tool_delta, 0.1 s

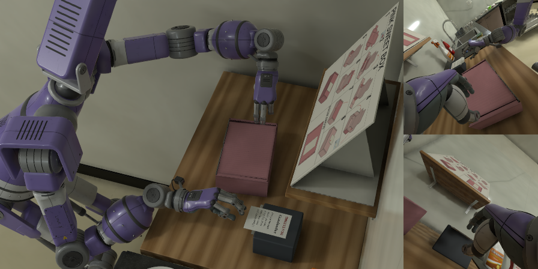R 40 1386 1001, 82 50 -28, 47 -87 -16, 36, tips 15 21 124, 23 72 126, 6 72 125, -10 40 66. L 125 1331 1322, 0 100 0, 11 0 99, 41, tips 15 -19 124, 24 -75 125, 6 -75 125, -10 -40 66. Base. Camera 2304, -3 73 68, 100 4 0

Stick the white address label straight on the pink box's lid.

R500500500500500500500t500499500i500500499m500500500r500500500 L500500500500500500501t500500500i500500500m500500500r500500500 B500500500
